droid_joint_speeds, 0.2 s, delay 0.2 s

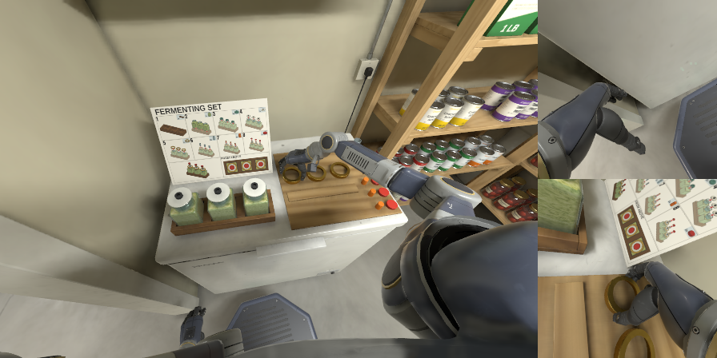R joints 55 66 -91 72 88 -50 -37, 565 -238 882, 0 0 -100, 68 73 -1, 72, tips 15 5 125, 24 92 126, 6 92 125, -10 40 62, -21 40 56. L joints 86 -21 7 51 57 -50 -139, 171 236 521, 0 0 -100, -100 1 0, 96, tips 15 12 123, 21 -106 124, 4 -106 125, -13 -107 122, -28 -104 102. Torso joints 629. Base. Head -14 52. Camera 106 -20 1483, 60 -15 -79, -25 -97 0

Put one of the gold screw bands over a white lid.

[-0.27, 0.29, 0.20, 0.13, 0.37, -0.42, -0.31, 0.40, -0.001, -0.021, 0.009, 0.004, 0.013, 0.005, 0.003, 0.016, 0.004, 0.000, 0.000, -0.009, -0.002, -0.001, -0.008, 0.00, 0.00, 0.00, 0.00, 0.00, 0.00, 0.00, 0.00, 0.000, 0.000, 0.000, 0.000, 0.000, 0.000, 0.000, 0.000, 0.000, 0.000, 0.000, 0.000, 0.000, 0.000, 0.000, 0.000, 0.000, 0.000, 0.00, 0.00, 0.00]
